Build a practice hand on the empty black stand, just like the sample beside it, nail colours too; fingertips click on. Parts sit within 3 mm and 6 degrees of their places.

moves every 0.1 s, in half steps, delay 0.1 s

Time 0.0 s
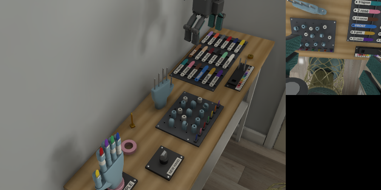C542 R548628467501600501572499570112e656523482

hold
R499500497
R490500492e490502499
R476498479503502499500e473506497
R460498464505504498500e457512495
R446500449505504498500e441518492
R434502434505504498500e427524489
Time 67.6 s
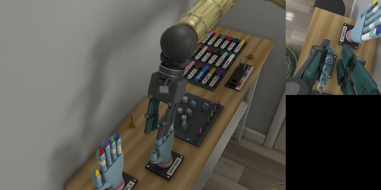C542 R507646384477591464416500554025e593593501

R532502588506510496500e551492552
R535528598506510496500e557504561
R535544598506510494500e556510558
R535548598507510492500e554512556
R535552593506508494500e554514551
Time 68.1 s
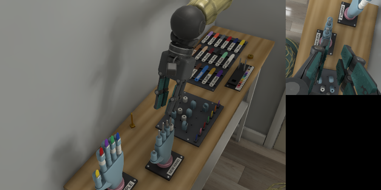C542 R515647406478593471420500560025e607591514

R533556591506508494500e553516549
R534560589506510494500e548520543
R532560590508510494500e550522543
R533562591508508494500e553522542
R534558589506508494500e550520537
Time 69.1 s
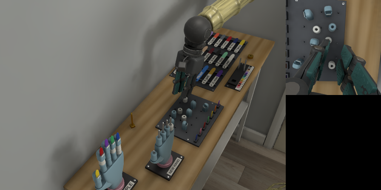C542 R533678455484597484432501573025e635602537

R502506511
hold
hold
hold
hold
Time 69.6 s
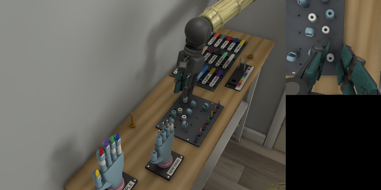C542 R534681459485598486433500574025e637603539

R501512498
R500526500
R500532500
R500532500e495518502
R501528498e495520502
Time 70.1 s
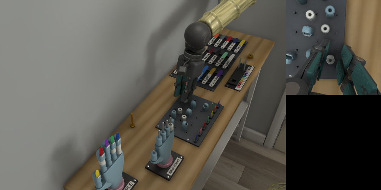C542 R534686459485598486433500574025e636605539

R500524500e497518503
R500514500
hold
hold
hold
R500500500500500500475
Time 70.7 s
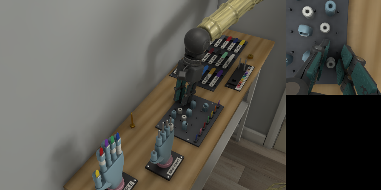C542 R534690459485598486433500574025e636608539

hold
hold
hold
R500492500
R500478500
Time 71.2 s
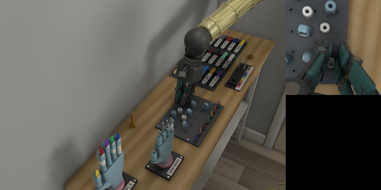C542 R534690459485598486433500574016e636608539

R496458488500498500500
R491440471500496500500e488472487
R484434450500494500500e470468477
R478438431501492498500e453466466
R474442418500490500500e445466459
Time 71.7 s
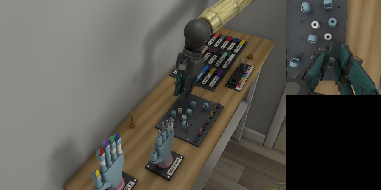C542 R532678453485598485431500572016e633602536

R473446414500490500500e441470456
R475444417500490500500e444470455
R475442417500490500500e447470453
R475444417500490500500e447472451
R473444416499490502500e450472450
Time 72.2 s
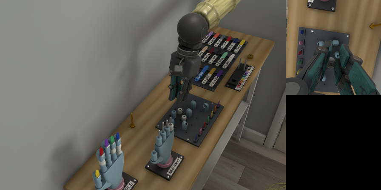C542 R526663431487598485424500565016e618593524

R475446417497490501500e449474446
R475446417498490499500e450474444
R473448414500490500500e449476439
R472454411499488502500e450480438
R478472426499490502500e458488447
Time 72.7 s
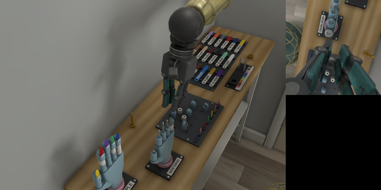C542 R519649410488598483419501559016e604585508

R485494452500494500500e470498466
R492506476
R497506490
hold
hold
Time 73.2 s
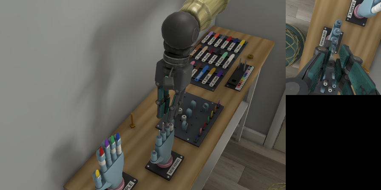C542 R515646396489598483416500554016e597584500

hold
R501502503
R503506503
R503510503
R502512501
R500512500
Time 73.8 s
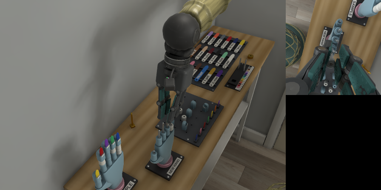C542 R516647396489598483416500554016e597585500

R500508500
hold
hold
hold
R500514500
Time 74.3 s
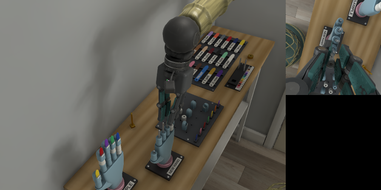C542 R516649396489598483416500554016e597585500

R500528500e494518504
R498532499
R500526500
hold
R500504500
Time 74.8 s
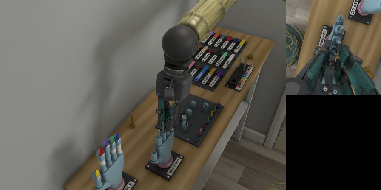C542 R516655396489598483416500554016e596588501

hold
R500502500
R500500500
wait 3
R500500500500500500510
hold
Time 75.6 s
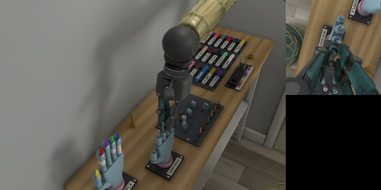C542 R515655396489598483416500554016e596588501

hold
hold
hold
R501488498
R500474500
R504456506500498500500e511484504
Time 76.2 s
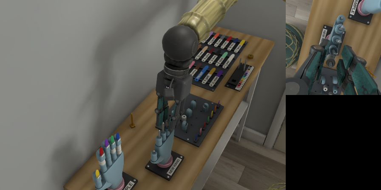C542 R515654396489598483416500554027e596588501

R511448517500496500500e519484513
R524474540499492502500e532500535
R537516562500486500500e543522558
R540552567500484500500e541540564
R535570557500488500500e534544554
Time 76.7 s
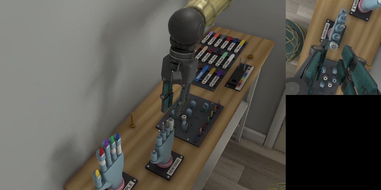C542 R520648405490598482412500548027e603587508

R531582545501490498500e526548545
R526584541501490498500e522548540
R524586540500490500500e521550537
R524584538500492500500e522544533
R520570533500494500500e518538526
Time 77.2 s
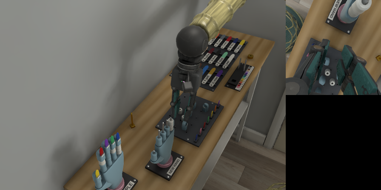C542 R528667417492598481408500540027e610600521

R513548522500496500500e511530517
R507526511
hold
hold
hold
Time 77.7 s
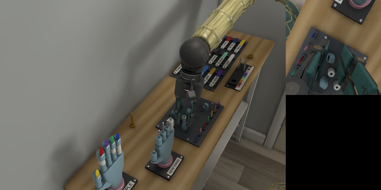C542 R531681423492598480407500536027e613606525

R499512502
R499526504500504500500
R497532501
R498530499e494518500
R500528500e496516501
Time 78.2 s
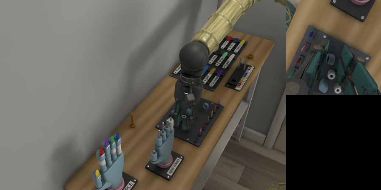C542 R531685424492598480407500537027e613608525

R500524500e494514498
R501514498e496508499
Re498504499
hold
hold
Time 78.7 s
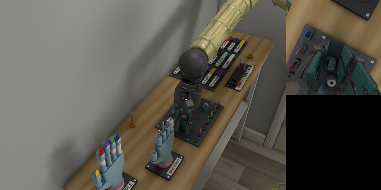C542 R531690424492598480407500537027e612611525

R500498500500500500473
hold
hold
hold
R500498500
R500486500
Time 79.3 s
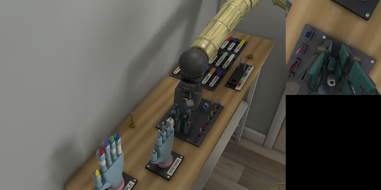C542 R531690424492598480407500537017e612611525

R499468497
R492442487500502500500e497472490
R483420475e487462478
R479408465501504498500e479452469
R474404459501506498500e477448464
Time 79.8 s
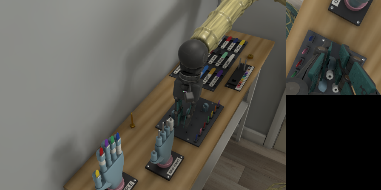C542 R530681422492598480408500538017e611605523

R473404456500504500500e477448462
R471404456499504502500e478450460
R471410451500506500500e474452455
R467418444500506500500e466456446
R458430432500508500500e459460436
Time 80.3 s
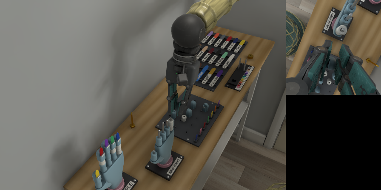C542 R522653409491598481410500543017e605591512

R451446423500508500500e452466427
R447462415500510500500e446474419
R445480410499510502500e445482417
R446508413499510502500e446496419
R454534422499510502500e451510429
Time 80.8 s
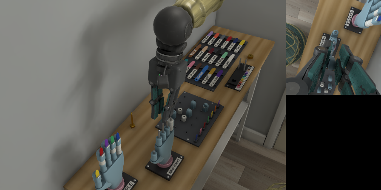C542 R509639388491598482413501550017e591582491

R469560449e464524457
R487576478e479532488
R497568497e488530504
R501552503e494522506
R502528501e497512503
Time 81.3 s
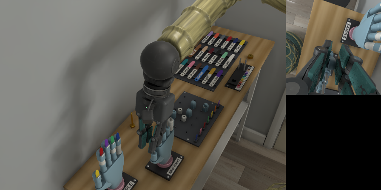C542 R502654376489598482416500554017e583588481

hold
hold
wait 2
R500502500
R500506500
R500510500
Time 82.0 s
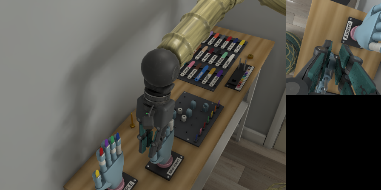C542 R503658376489598482416500554017e582590481

R500512500
R500512500
R502512501
R502514501
R502520501
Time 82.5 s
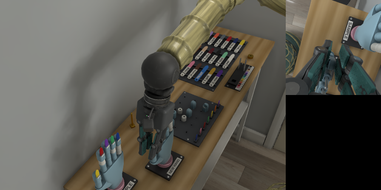C542 R503660376489598482416500554017e582590482

R502524501
R501530503e495516502
R499534502e494522504
R500536500
R499532497
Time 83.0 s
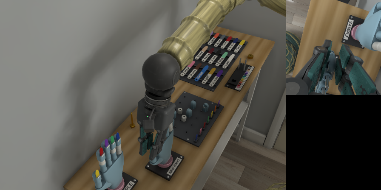C542 R503661377489598482416500554018e582591482

R498502499
hold
R499502497
hold
hold
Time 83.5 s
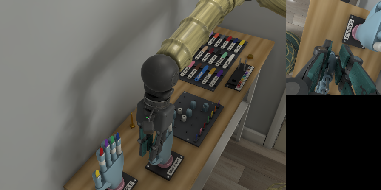C542 R503662377489598483416500554017e582591481

hold
R499504497
R499508497
R499514497
R499518497
R499522497
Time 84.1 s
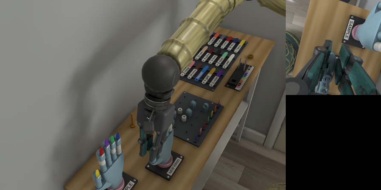C542 R503662376489598483416500554017e582591481

R499528497
R499532497
R499534497
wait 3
R498528499
R501520498
R501514498
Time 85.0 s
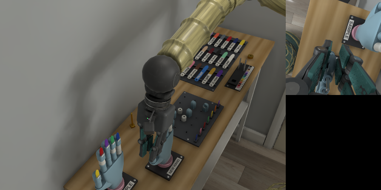C542 R503662376489598483416500554017e582590481

R499512497
R498510499
R498508499
hold
R500506500
hold
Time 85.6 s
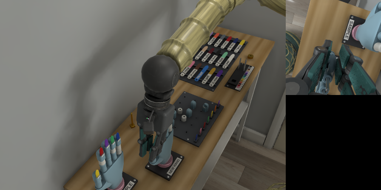C542 R503662376489598483416500554017e582590481

R502508501
hold
R503508499
R503508497
R504506495
R502508494
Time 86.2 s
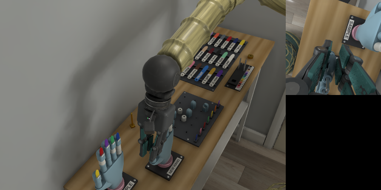C542 R503662376489598483416500554017e582590481

R500508494
R498506493
hold
R496508492
R494508494
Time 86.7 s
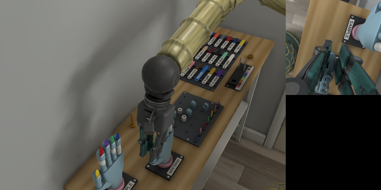C542 R503662376489598483416500554017e582589480

hold
R496506494
R499506497
R500506500497502503500
R501508503
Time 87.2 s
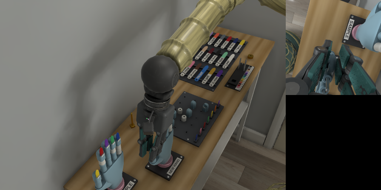C542 R503662376489598483416500554017e582589480

R503508503
R503508503
hold
R502506501
R501506503501502498500
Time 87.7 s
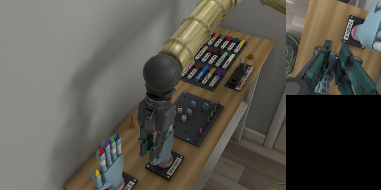C542 R503662377488598482416500554017e583589482

hold
R501508503
R501508503
R502508505
R505508504
R505508504
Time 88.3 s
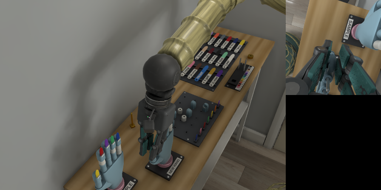C542 R503662377488598482417500555017e583589482

R506508502
hold
R504506501
R504506501
R506508500
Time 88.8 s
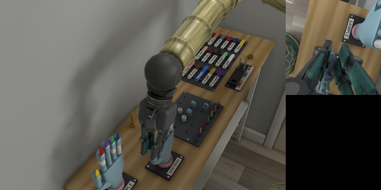C542 R504661377488598482417500555017e583588482

R505506498
hold
R501508496
R502506494
R504506495
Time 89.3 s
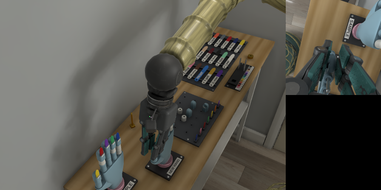C542 R504661377488598483417500555017e583588482

R503506492
R501506492
R501506490
R500506489
R502506494
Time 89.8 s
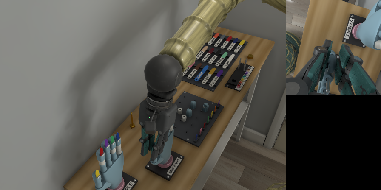C542 R504662377488598484417499555017e583587481

R503506499
R503508499498498499500
hold
R501508498
hold
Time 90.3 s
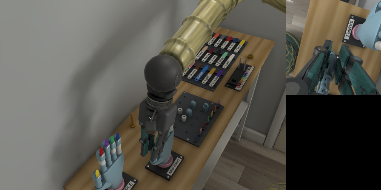C542 R504662376488598483416499554017e583587481

hold
hold
R501506498
hold
R499506496
R500506494
